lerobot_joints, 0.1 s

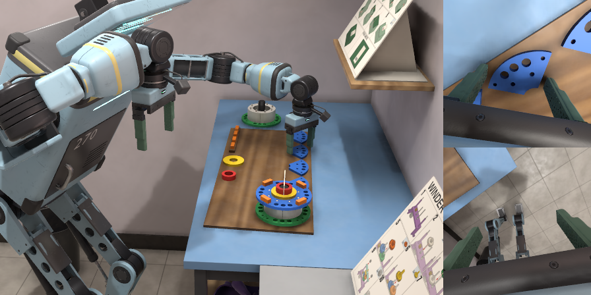R joints 152 42 -90 113 -60 100 -107, 410 -175 313, 0 0 -100, 0 -100 0, 110. L joints 98 61 -69 73 79 -89 -17, 553 504 29, -1 1 -100, -47 -88 -1, 83. Torso joints 364. Base. Camera 1046 -1215 841, -38 83 -42, 91 41 0
{"right_j1.pos": 151.9, "right_j2.pos": 42.5, "right_j3.pos": -90.4, "right_j4.pos": 112.9, "right_j5.pos": -59.9, "right_j6.pos": 99.8, "right_j7.pos": -107.0, "right_grip.pos": 100, "left_j1.pos": 97.8, "left_j2.pos": 60.8, "left_j3.pos": -69.2, "left_j4.pos": 73.4, "left_j5.pos": 78.8, "left_j6.pos": -88.7, "left_j7.pos": -17.0, "left_grip.pos": 76, "t1.pos": 363.6, "forward.pos": 0.0, "left.pos": 0.0, "turn_left.pos": 0.0}

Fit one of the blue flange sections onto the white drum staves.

{"right_j1.pos": 151.9, "right_j2.pos": 42.5, "right_j3.pos": -90.4, "right_j4.pos": 113.0, "right_j5.pos": -59.9, "right_j6.pos": 99.8, "right_j7.pos": -106.9, "right_grip.pos": 100, "left_j1.pos": 97.3, "left_j2.pos": 60.6, "left_j3.pos": -69.3, "left_j4.pos": 73.2, "left_j5.pos": 78.6, "left_j6.pos": -88.2, "left_j7.pos": -16.9, "left_grip.pos": 76, "t1.pos": 363.6, "forward.pos": 0.0, "left.pos": 0.1, "turn_left.pos": 0.0}
